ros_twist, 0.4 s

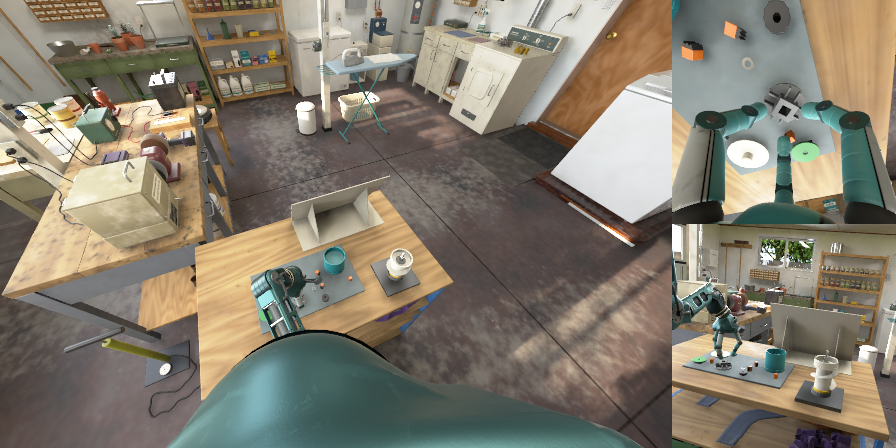R 438 43 918, 0 0 -100, -73 69 0, 48, tips 0 -32 152, 28 16 152, -28 16 152. Base. Camera 103 -20 1713, 60 -16 -78, -26 -97 0

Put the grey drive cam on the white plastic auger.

twist: {linear: {x: 0.000, y: 0.000, z: -0.062}, angular: {x: 0.00, y: 0.00, z: 0.00}}
gripper: {position: 0.048}
thumb: {thumb_x: 0.000, thumb_y: 0.000, thumb_z: 0.000}
index: {index_x: 0.000, index_y: 0.000, index_z: 0.000}
middle: {middle_x: 0.000, middle_y: 0.000, middle_z: 0.000}
cmd_vel: {linear: {x: 0.000, y: 0.000}, angular: {z: 0.000}}
